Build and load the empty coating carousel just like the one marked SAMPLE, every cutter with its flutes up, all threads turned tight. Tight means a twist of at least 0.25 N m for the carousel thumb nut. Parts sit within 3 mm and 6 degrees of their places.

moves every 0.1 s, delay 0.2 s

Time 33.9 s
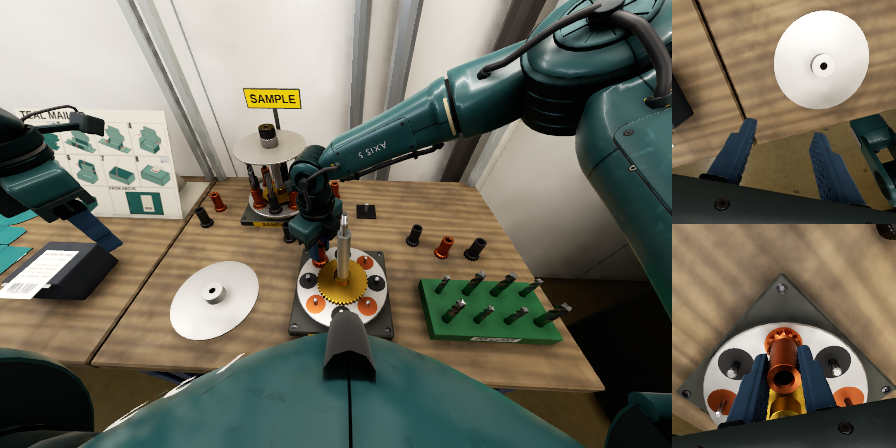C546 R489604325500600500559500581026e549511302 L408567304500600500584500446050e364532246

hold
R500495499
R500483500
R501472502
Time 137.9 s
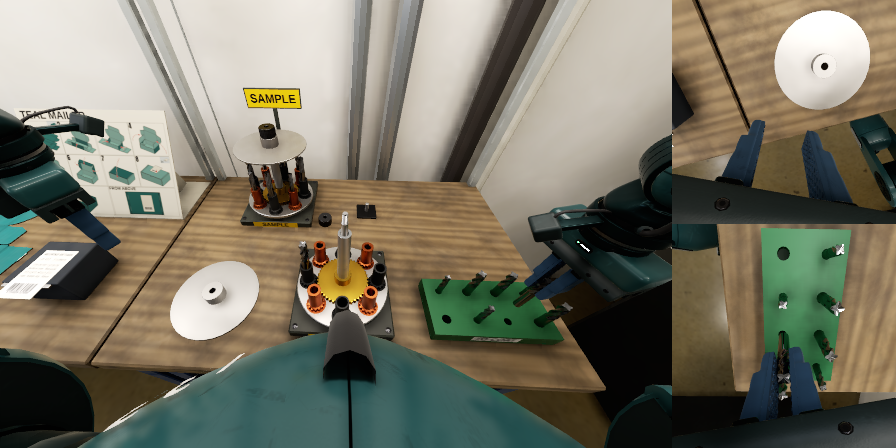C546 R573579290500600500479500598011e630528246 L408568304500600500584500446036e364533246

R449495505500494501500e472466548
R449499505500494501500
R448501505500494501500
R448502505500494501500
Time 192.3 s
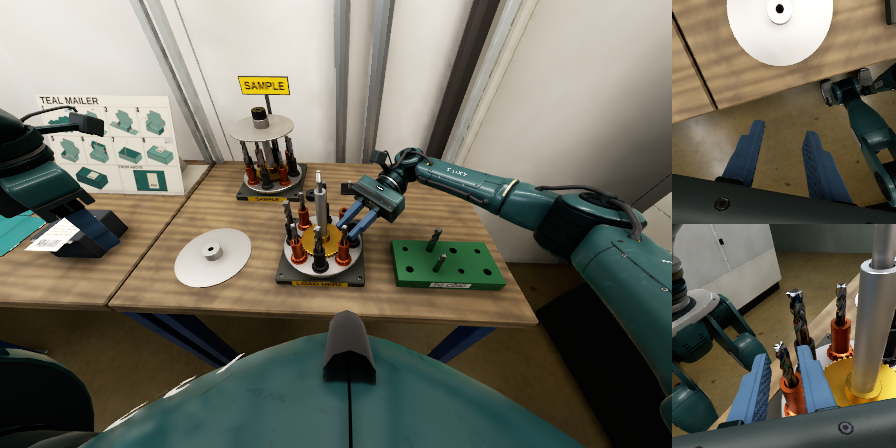C546 R502587325431535437433501574026e583556300 L408567304500600500584500446036e364533246

R530491496509513489500
R536502497511520483500
R536510498512524478500e549469467
R535513499511525476500
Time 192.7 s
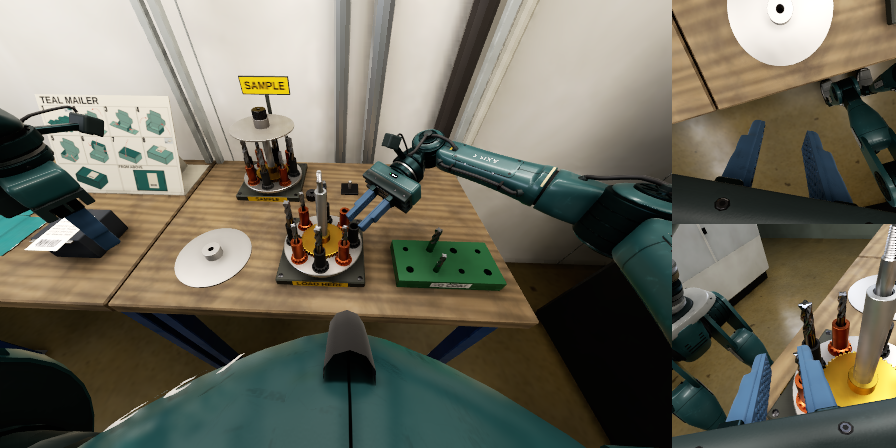C546 R511581325428549451444501583026e601547292 L408567304500600500584500446036e364533246

R534513499509526475500
R534513498506526474500
R535513497503525473500
R537513497501525473500
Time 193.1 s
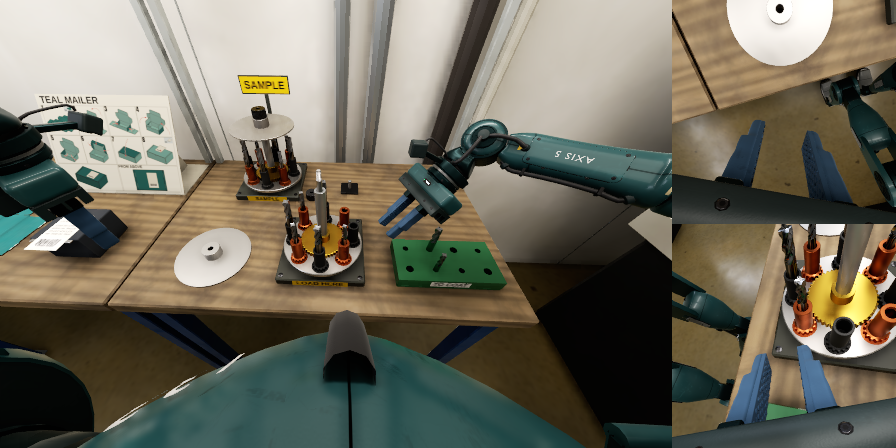C546 R527586324441580488481500598026e615534279 L408567304500600500584500446036e364532246

R538512496498526473500
R540512494495525474500
R539511492494523476500
R533509493495517482500
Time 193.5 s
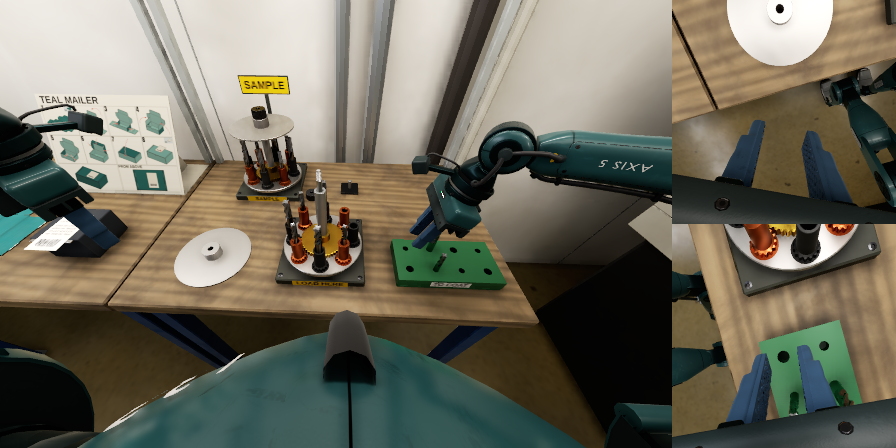C546 R543591322476597505521500598026e616526276 L408567304500600500584500446036e364532246

R524507495496510489500
R513504497497505495500
hold
R500500500500500500500
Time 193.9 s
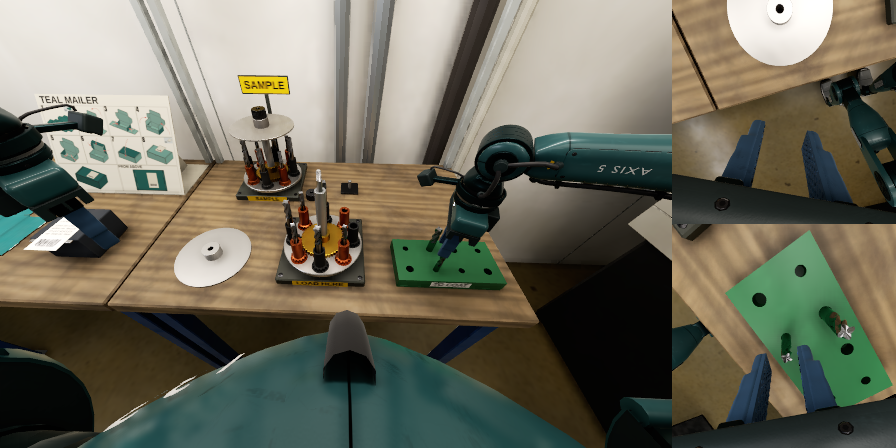C546 R556595319500600500542500591026e616525276 L408567304500600500584500446036e364532246

R499500500
R499502500
R499510500e499500502
R500518500
R500520500
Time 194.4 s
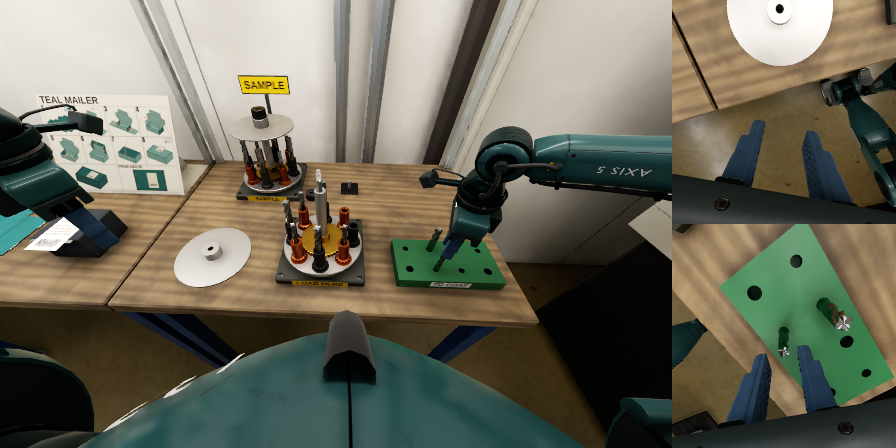C546 R556596319500600500542500591026e615525276 L408567304500600500584500446036e364532246

R500517500
R499514499
R500511500
R500506500
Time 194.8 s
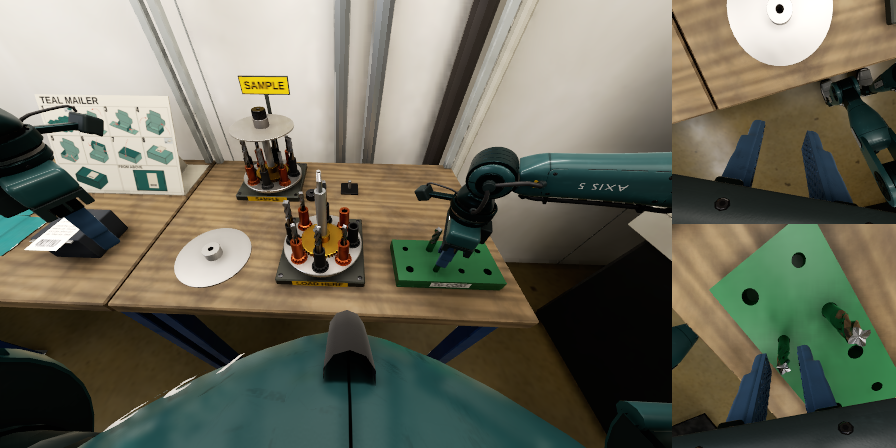C546 R556604319500600500542500591026e615528278 L408567304500600500584500446036e364532246

hold
hold
R500500500500500500474
hold
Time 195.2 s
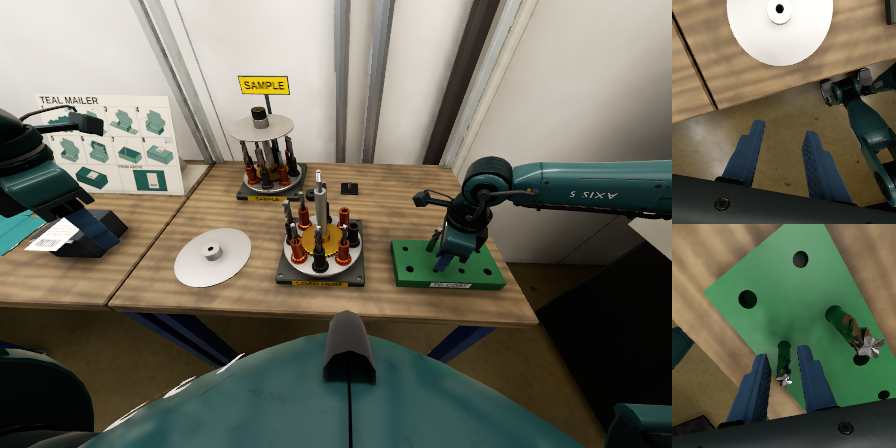C546 R556606319500600500542500591026e615529278 L408567304500600500584500446036e364532246

hold
hold
R500498500
R500488500
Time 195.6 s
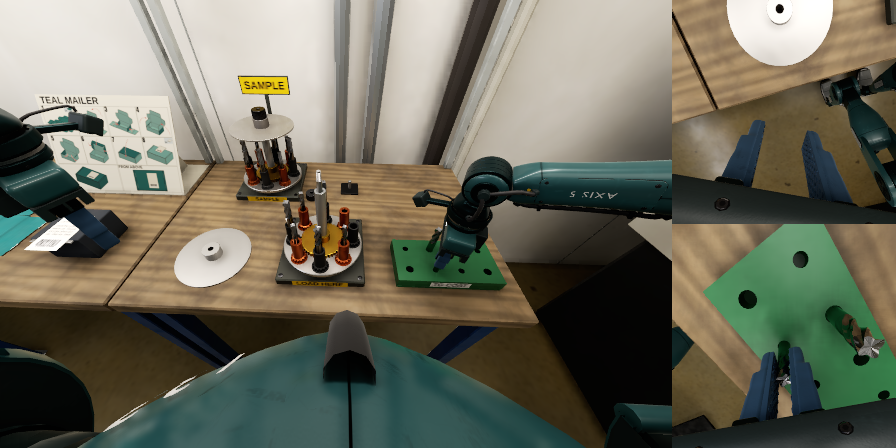C546 R556606319500600500542500591011e615529278 L408567304500600500584500446036e364532246

R499477501
R494472503500503500500
R486472508500508500500
R475475516500519500500e479483519
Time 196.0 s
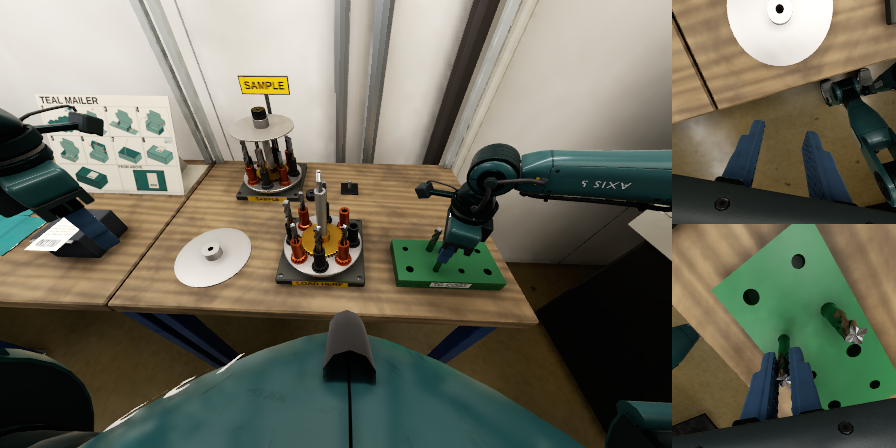C546 R555598320500600500544500590011e615526278 L408567304500600500584500446036e364532246

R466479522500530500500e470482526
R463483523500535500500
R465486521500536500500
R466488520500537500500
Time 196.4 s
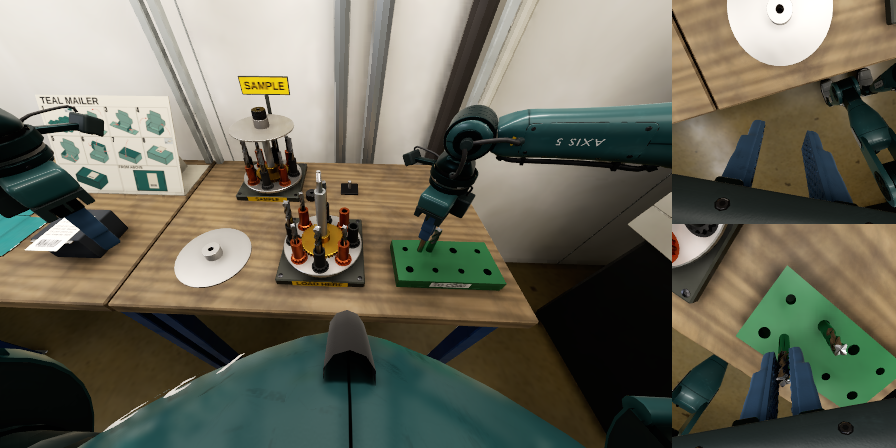C546 R542588328500600500576500565011e603519287 L408567304500600500584500446036e364532246

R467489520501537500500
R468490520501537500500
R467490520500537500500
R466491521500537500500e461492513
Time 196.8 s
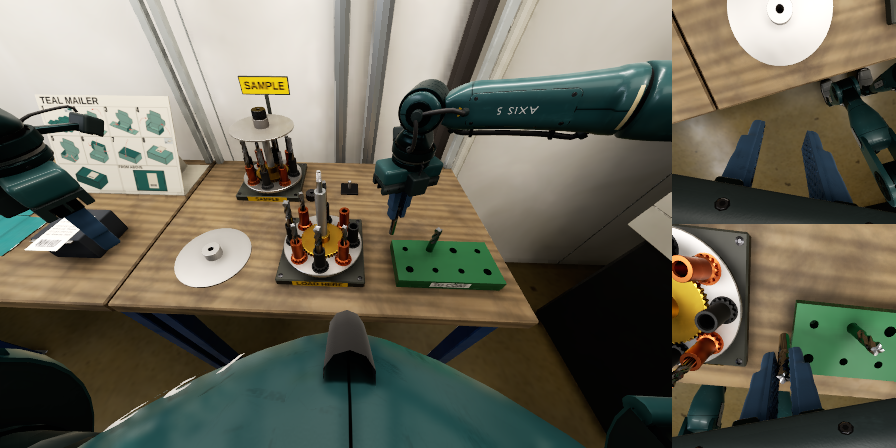C546 R527583337500600500599500514001e588516296 L408567304500600500584500446036e364532246

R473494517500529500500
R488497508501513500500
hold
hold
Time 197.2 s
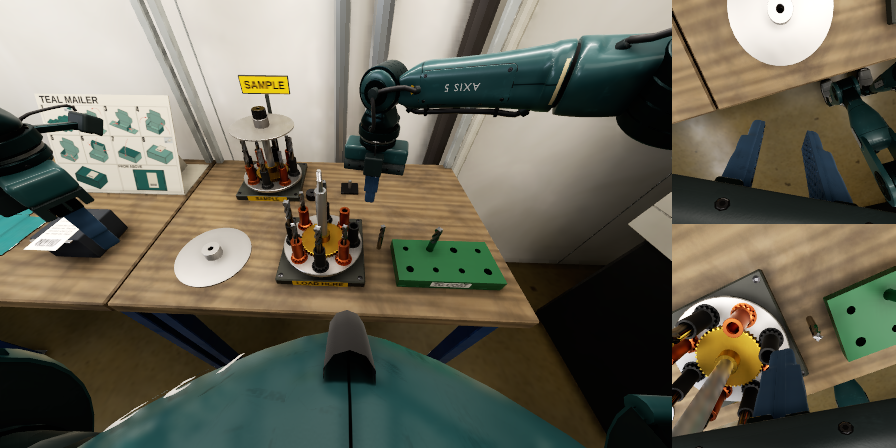C546 R516580344501600500596499473000e576513300 L408567304500600500584500446036e364532246

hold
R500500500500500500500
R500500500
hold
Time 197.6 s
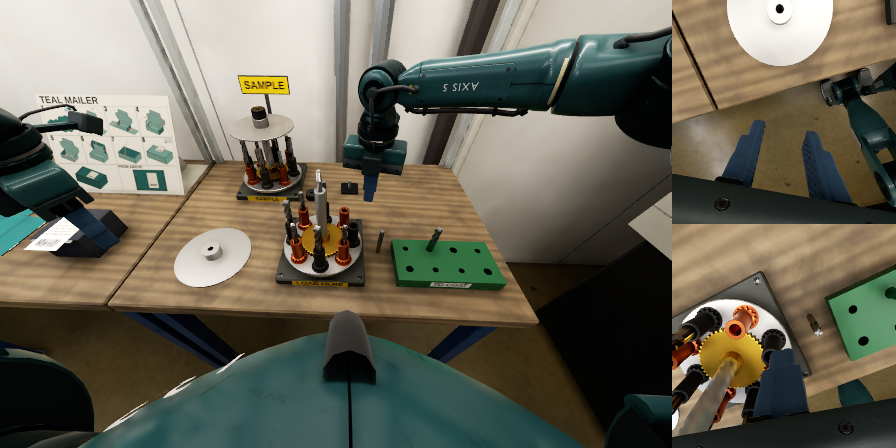C546 R516580344500600501596500474000e576513300 L408567304500600500584500446036e364532246

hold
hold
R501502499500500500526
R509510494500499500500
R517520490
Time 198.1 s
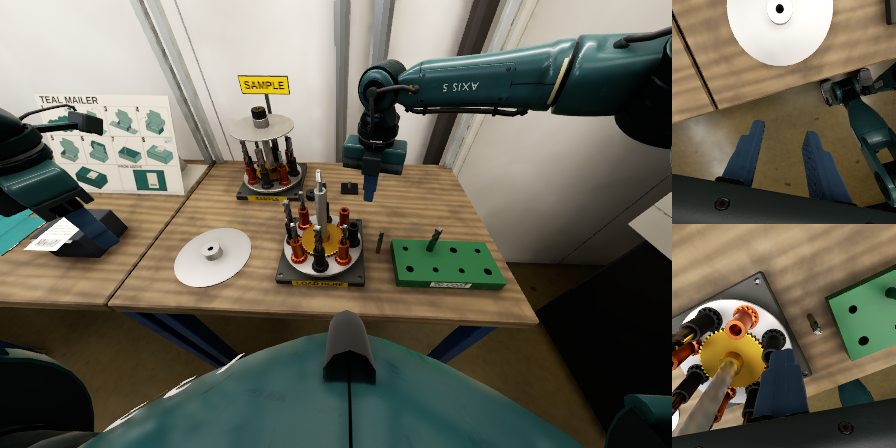C546 R516580344500600501596500473000e576513300 L408567304500600500584500446036e364532246

R520528488500499500500
R519531488499498500500
R512526492
R507519496
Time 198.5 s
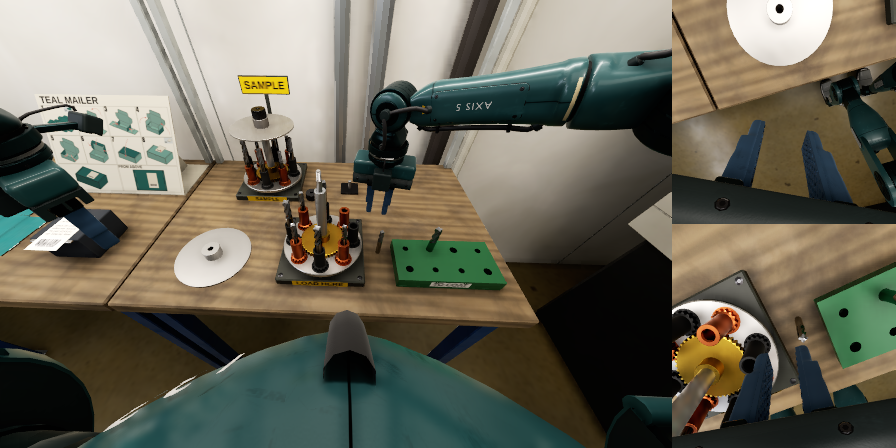C546 R523590340500600500597500475026e584517299 L408567304500600500584500446036e364532246

R503510498
hold
hold
hold
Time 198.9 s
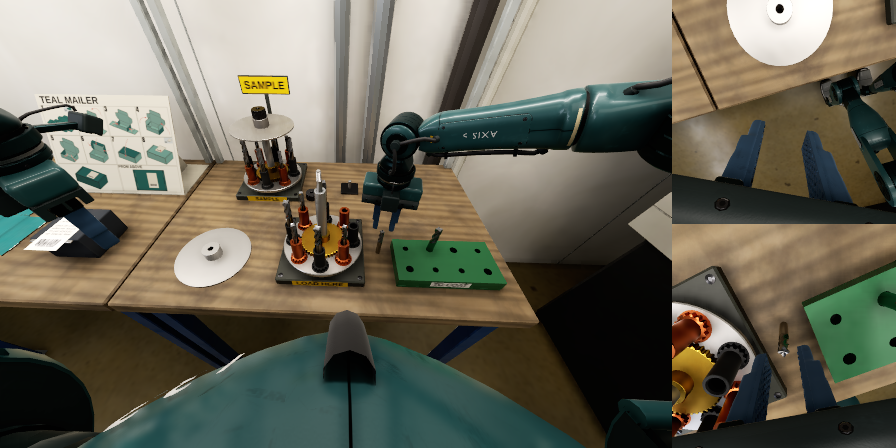C546 R526597338500600500597500476026e586520299 L408567304500600500584500446036e364532246

R500510500
R500519500
R500520500
R500516500
R500514500
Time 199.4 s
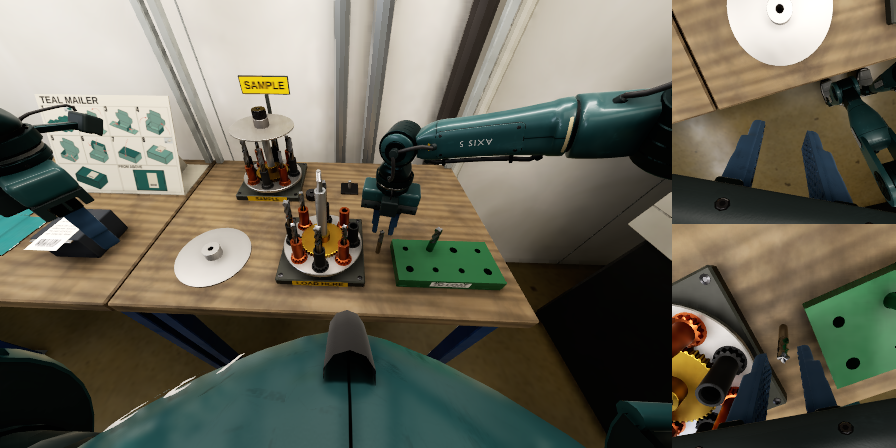C546 R526602338500600500597500476026e585523300 L408567304500600500584500446036e364532246

R500511500
R500506500
hold
hold
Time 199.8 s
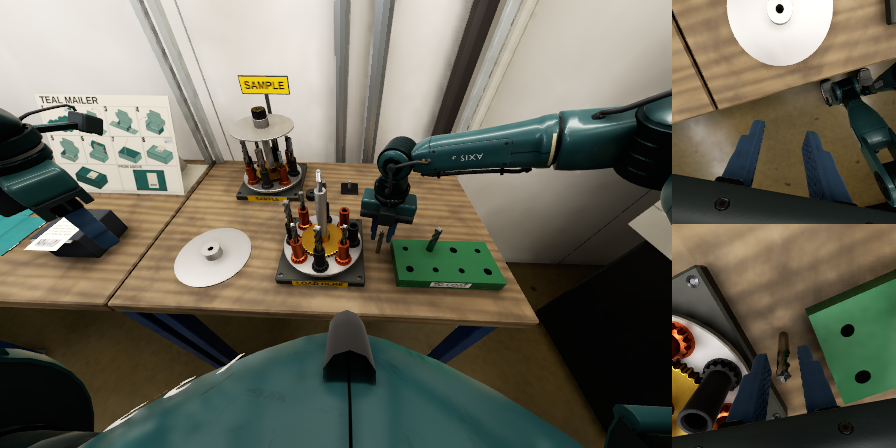C546 R526608338500600500597500476026e585525300 L408567304500600500584500446036e364532246

R500500500500500500474
hold
hold
hold
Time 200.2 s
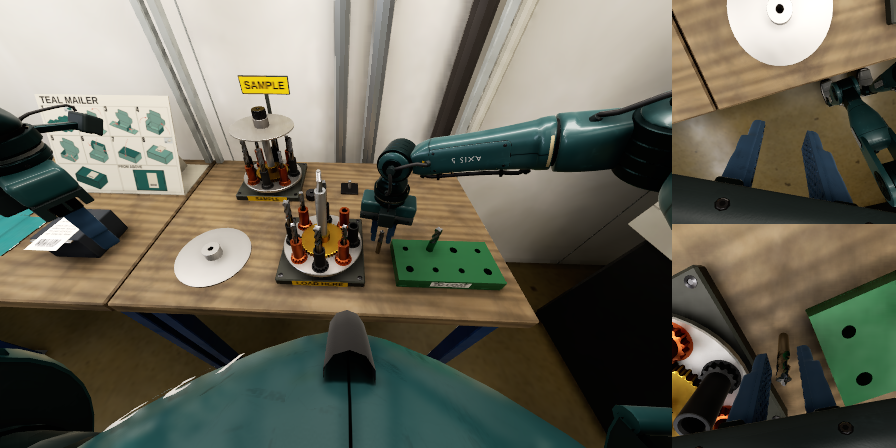C546 R526608338500600500597500476016e585525300 L408567304500600500584500446036e364532246

R500498500
R500490500
R499480500
R496469502500504500500
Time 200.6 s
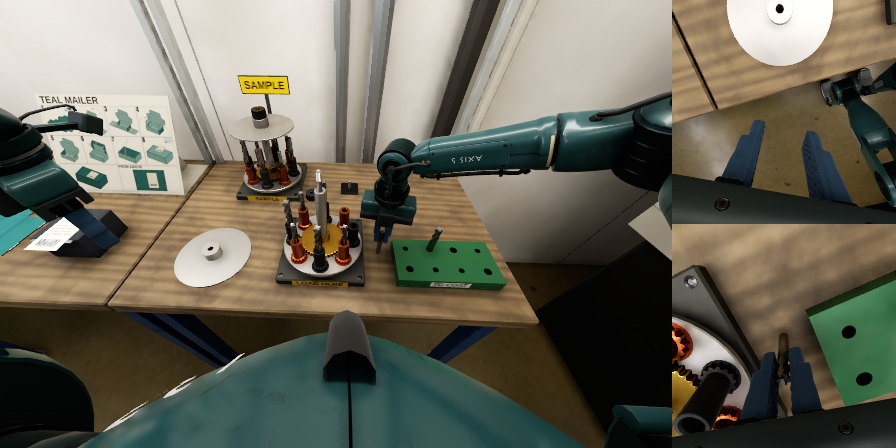C546 R526607338500600500597499476011e585524300 L408567304500600500584500446036e364532246

R492461505500509500500e494479497
R485460509500512500500e486479500
R478463513500514500500e479484503
R472470517500515500500e471489506
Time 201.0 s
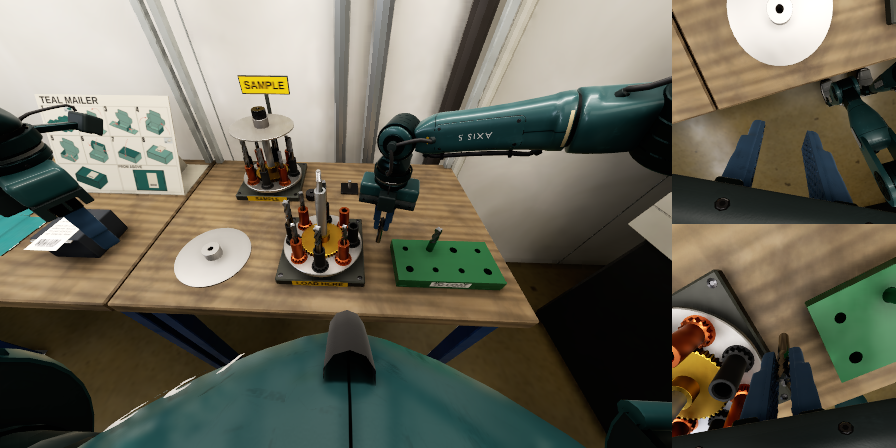C546 R523593340500600500594500467011e582516299 L408567304500600500584500446036e364532246

R468476520500514500500
R468483520500512500500
R471489518500509500500
R479498512501506500500
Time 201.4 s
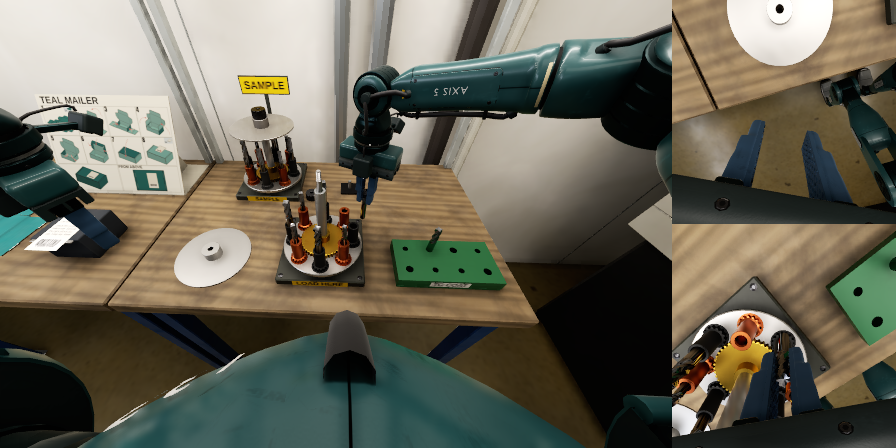C546 R511580347500600499585499448011e567514302 L408567304500600500584500446036e364532246

R489506506
R496506503
hold
hold
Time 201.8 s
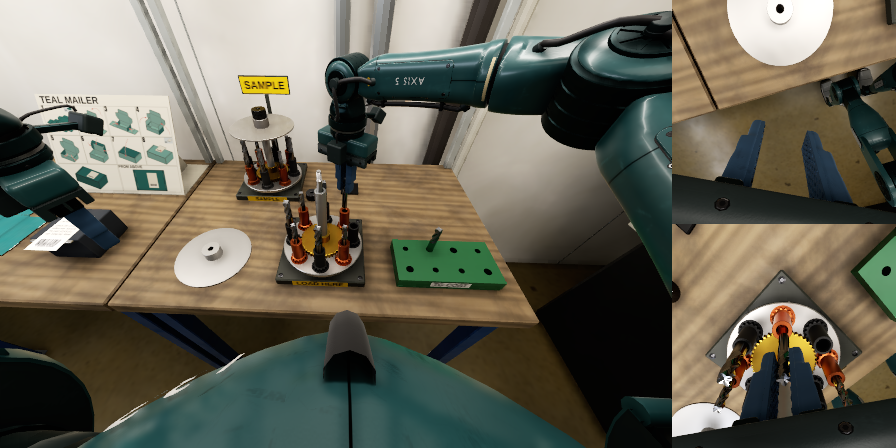C546 R503580352500600500581500441011e560516304 L408567304500600500584500446036e364532246

hold
R501500501
R502501501499501500500
R502502501
R502502501
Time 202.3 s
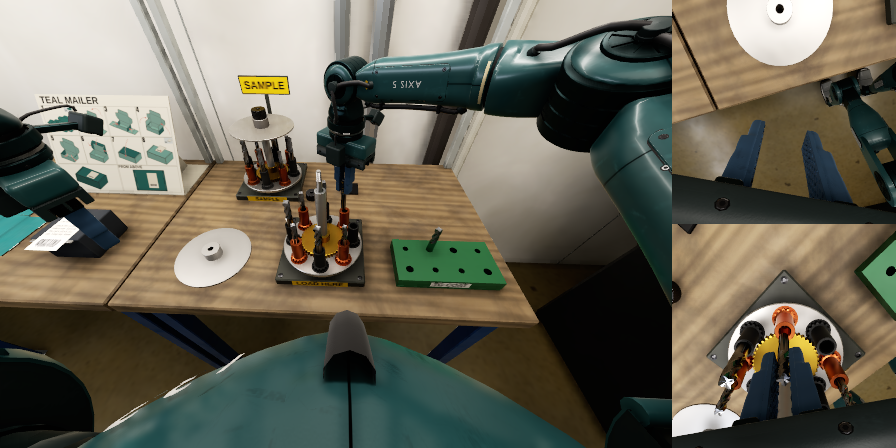C546 R503580352500600500581500441011e560516304 L408567304500600500584500446036e364532246

R501502500
R500503500
R500504500
R500505500
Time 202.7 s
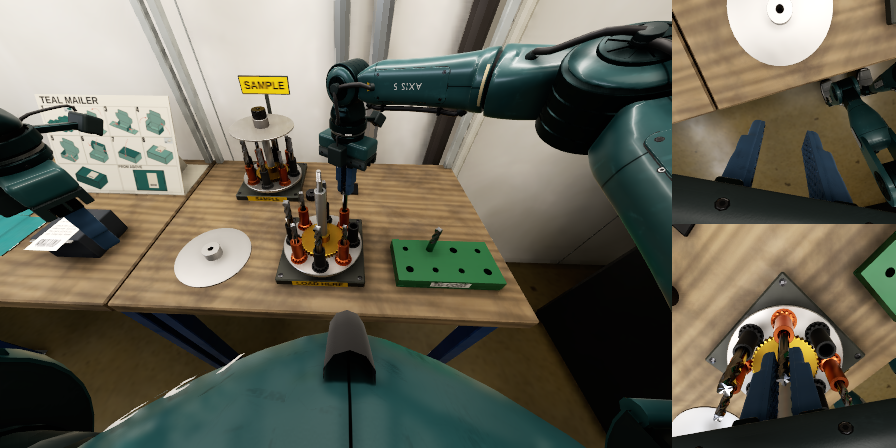C546 R504582352500600499581500441011e560517304 L408567304500600500584500446036e364532246

R500505500
R500505500
R500505500
R500505500500500501500
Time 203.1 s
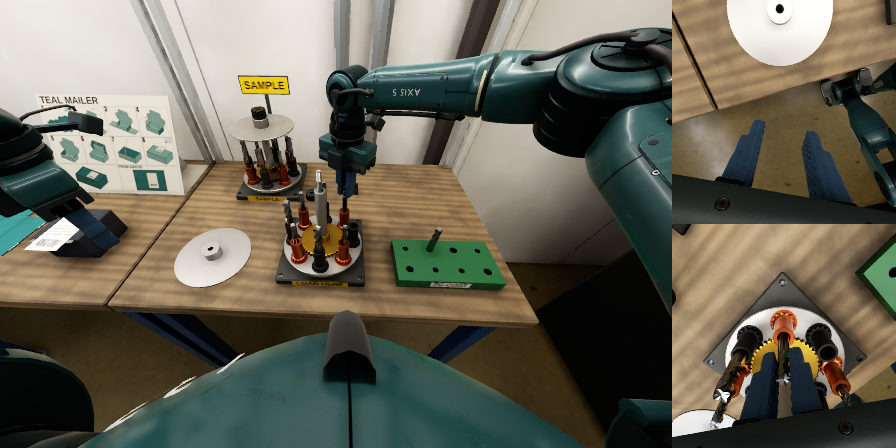C546 R504584353500600499581500441011e560518305 L408567304500600500584500446036e364532246

R500504500
R500504500
R500505499
R500505500
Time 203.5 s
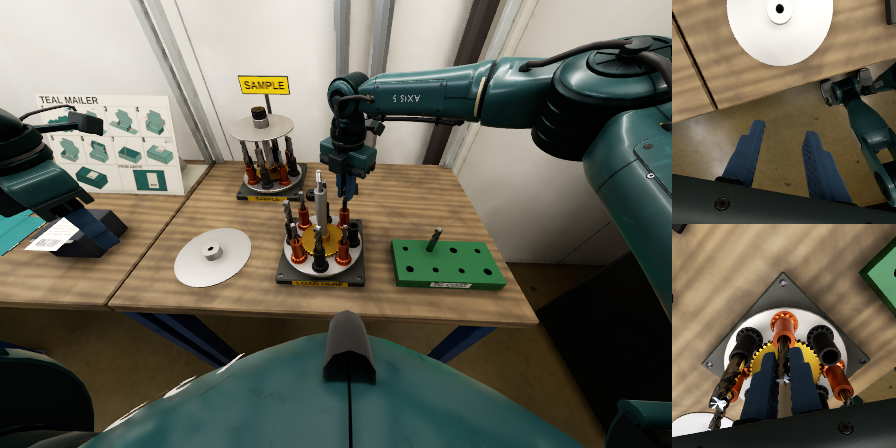C546 R504586353499600499581500441011e560519305 L408567304500600500584500446036e364532246

R500505500
R500505500
R500505500
R500504500
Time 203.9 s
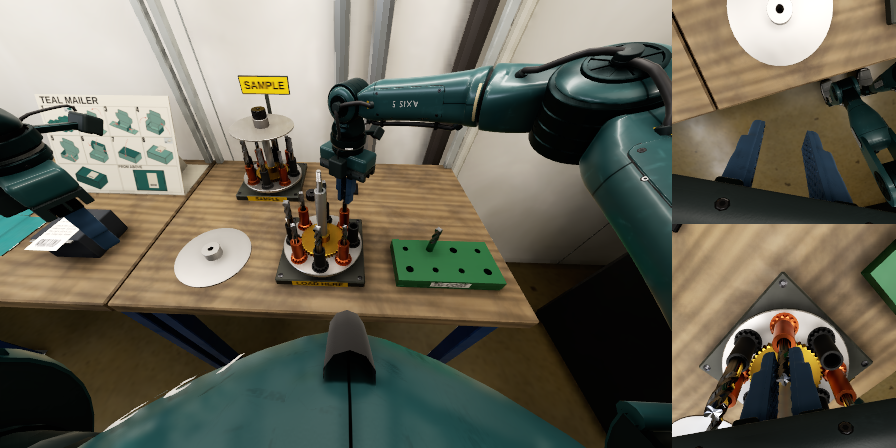C546 R504589353499600499581500441011e560520305 L408567304500600500584500446036e364532246

R500503500
hold
hold
hold
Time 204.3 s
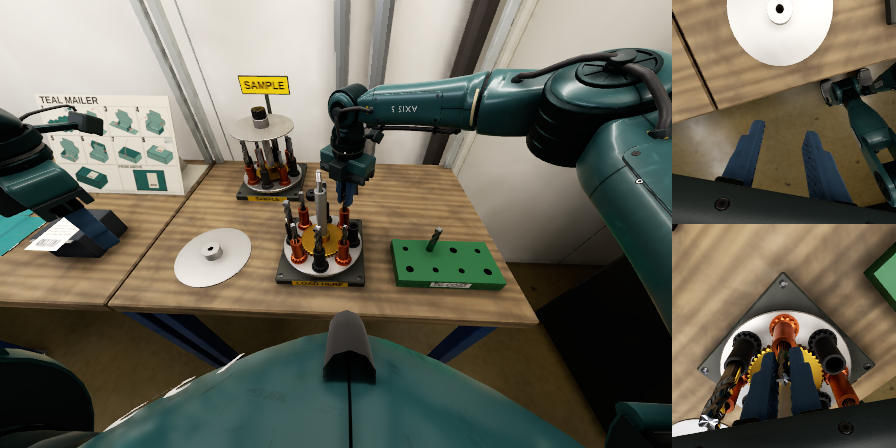C546 R504590353499600499581500441011e560521305 L408567304500600500584500446036e364532246

R500500500500500500519
hold
hold
hold
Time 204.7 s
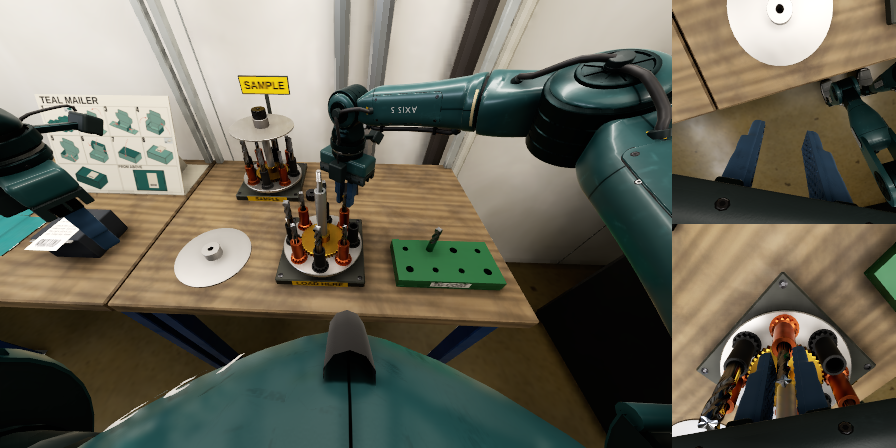C546 R504590353499600499581500441026e560521305 L408567304500600500584500446036e364532246

R500493499
R500481499
R503470499
R508464498
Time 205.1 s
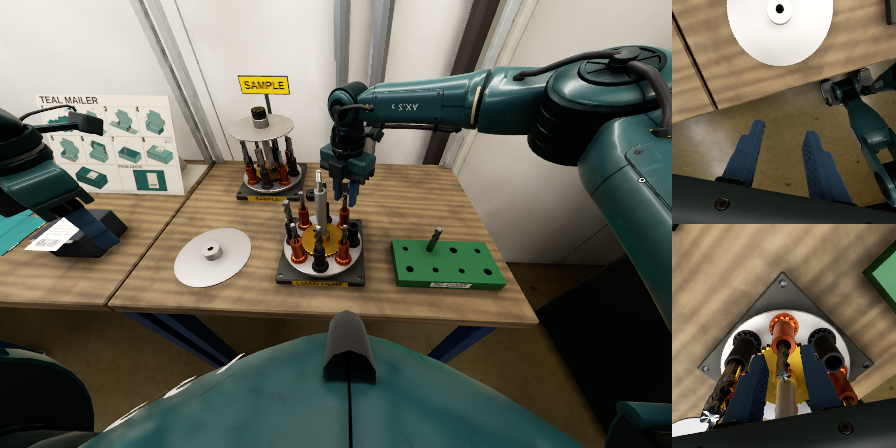C546 R504587352499600499581500441030e561519305 L408567304500600500584500446036e364532246

R519468494
R533480489
R542494486
R546506485
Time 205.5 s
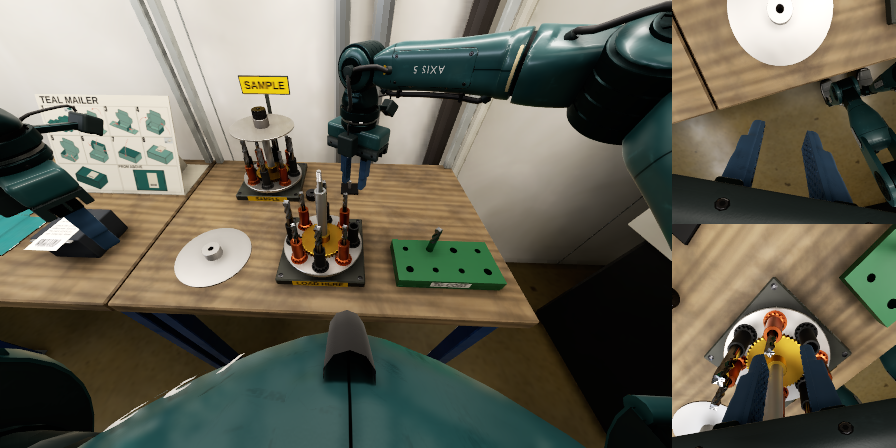C546 R512574350499600500581500441030e570512301 L408567304500600500584500446036e364532246

R545514485500500499500e541499484
R544518485e538501483
R543519485
R543520486
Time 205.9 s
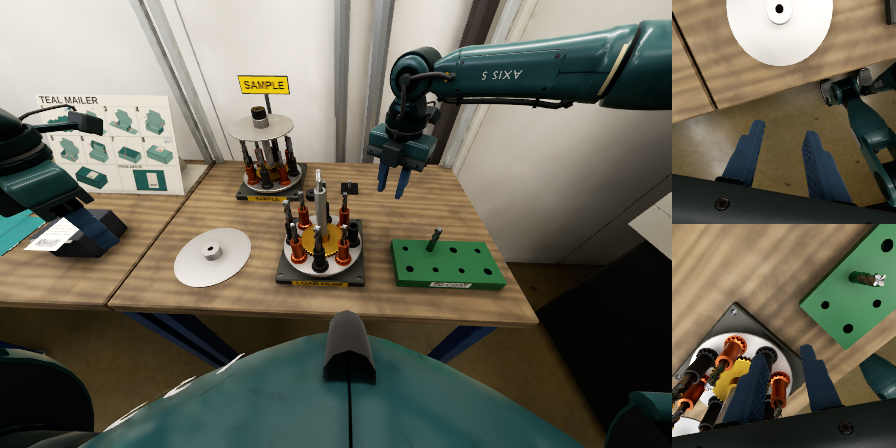C546 R532579343500600500581500441030e589511294 L408567304500600500584500446036e364532246

R542520486
R540519487
R532515489
R524512492
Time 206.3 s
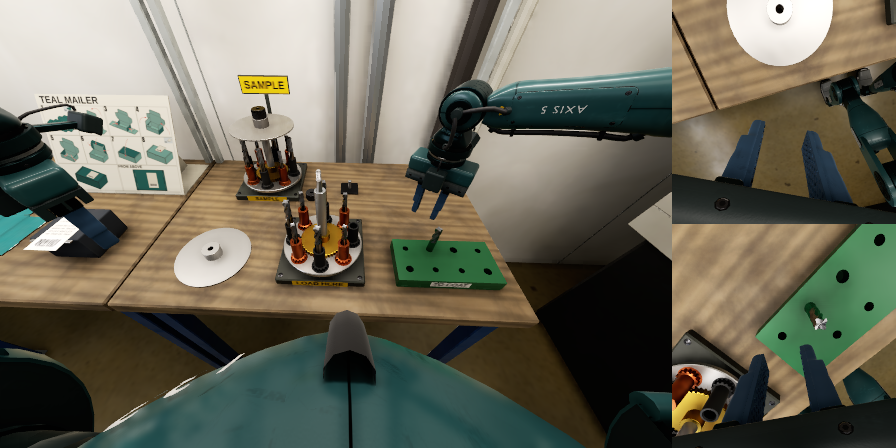C546 R551587336500600500581500441030e604516286 L408567304500600500584500446036e364532246

R514507495
R506503498
hold
hold
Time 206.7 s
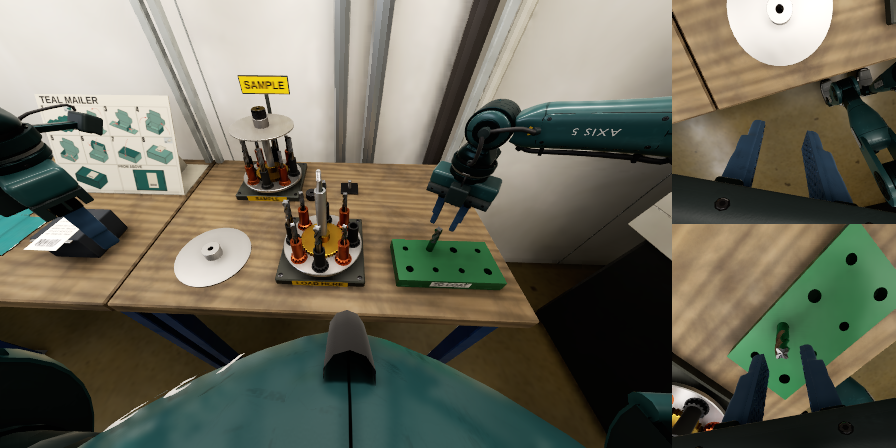C546 R558591334500600500581500441030e609518282 L408567304500600500584500446036e364532246

hold
R498509500
R497519500
R498520500
R499516500e498503503
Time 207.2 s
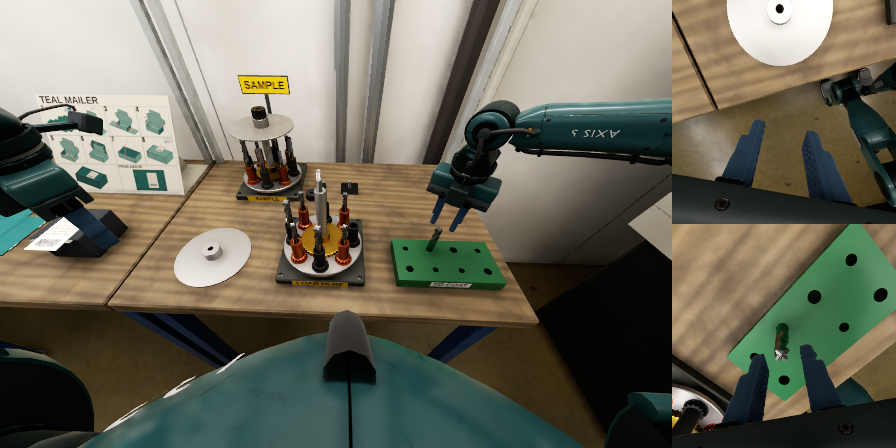C546 R558594334500600500581500441030e608519283 L408567304500600500584500446036e364532246

R500513500
R500511500
R500506500
hold
